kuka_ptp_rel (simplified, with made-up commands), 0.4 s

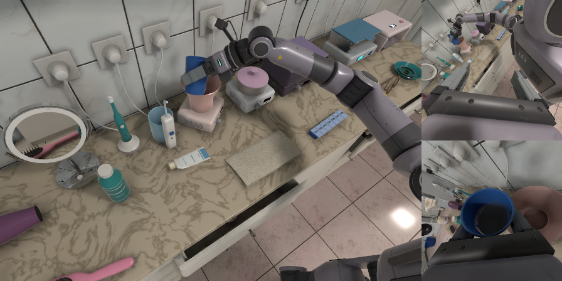R joints 42 81 -22 78 -95 54 28, 538 -610 230, 82 -3 -58, -36 -80 -47, 68. L joints 98 38 -43 106 133 -79 138, 295 57 446, -15 -84 -52, -80 41 -43, 94. Torso joints 330. Camera 507 -63 701, -3 -57 -82, -100 0 4

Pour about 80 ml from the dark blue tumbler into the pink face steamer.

R: PTP_REL {A1 -2.06, A2 0.32, A3 0.92, A4 -5.59, A5 16.28, A6 -2.39, A7 -2.16}
R: GRIP(62.9)
